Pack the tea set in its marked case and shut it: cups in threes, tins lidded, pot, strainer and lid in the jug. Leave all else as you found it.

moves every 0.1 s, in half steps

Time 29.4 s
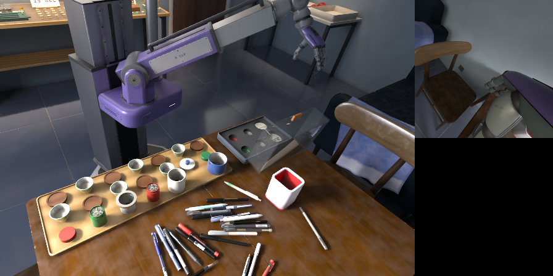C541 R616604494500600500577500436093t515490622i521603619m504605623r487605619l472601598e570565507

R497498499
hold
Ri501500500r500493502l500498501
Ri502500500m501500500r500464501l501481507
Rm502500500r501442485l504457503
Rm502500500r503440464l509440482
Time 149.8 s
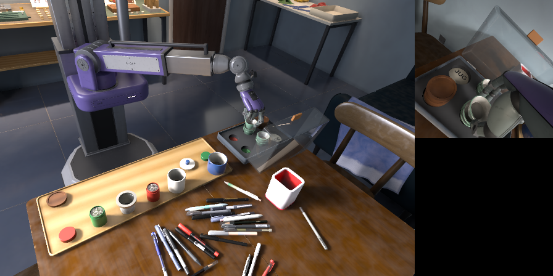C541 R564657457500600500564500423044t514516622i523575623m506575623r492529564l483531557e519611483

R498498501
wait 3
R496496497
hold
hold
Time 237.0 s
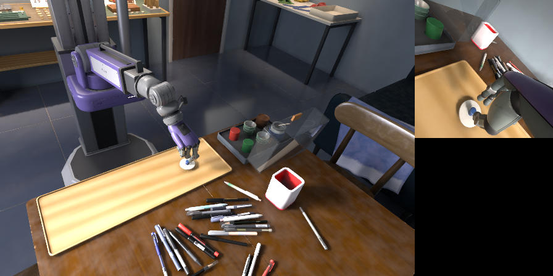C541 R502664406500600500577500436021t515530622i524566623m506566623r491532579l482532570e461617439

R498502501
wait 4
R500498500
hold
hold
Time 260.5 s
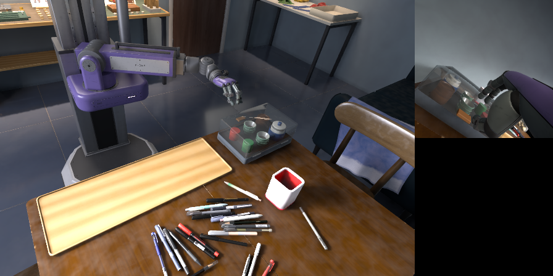C541 R548649481536577447544436437031t514525622i524570623m506571622r492531577l482531569e489629522

R503410496545500532500
R504416498540498527500
R502434499526498516500
R498454501
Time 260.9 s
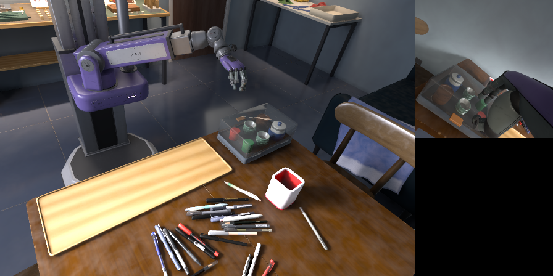C541 R548632481520594471554465423031t514525622i524570623m506571622r492531578l482532570e496601515

R497476499
hold
hold
hold
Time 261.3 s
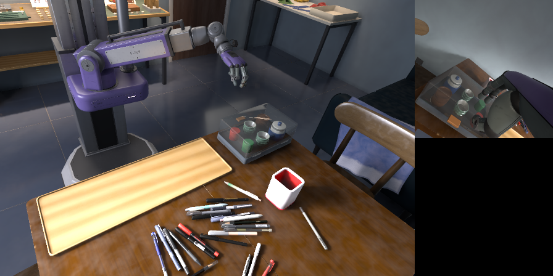C541 R548629481520594472554466423031t514525622i524570623m506571622r492531578l482532570e496599515

hold
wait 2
R497500499
hold
hold
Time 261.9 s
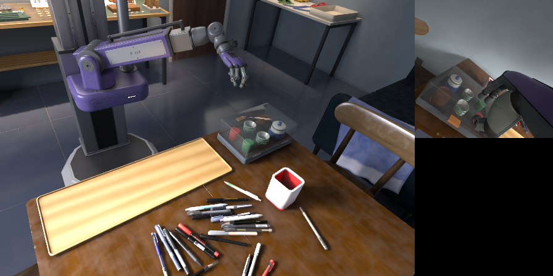C541 R548629481520594472554465423031t514525622i524570623m506571622r492531578l482532570e496599515

hold
hold
hold
hold
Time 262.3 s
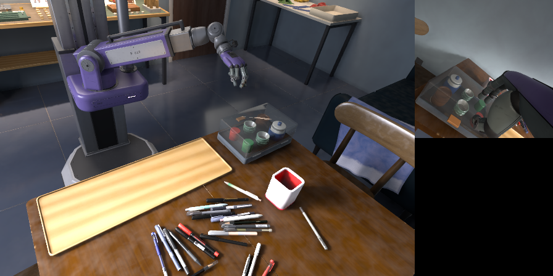C541 R548629481520594472554465423031t514525622i524570623m506571622r492531578l482532570e496599515

hold
hold
hold
hold
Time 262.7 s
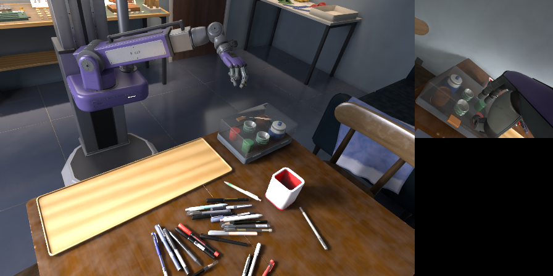C541 R548629481520594472554465423031t514525622i524570623m506571622r492531578l482532570e496599515

done
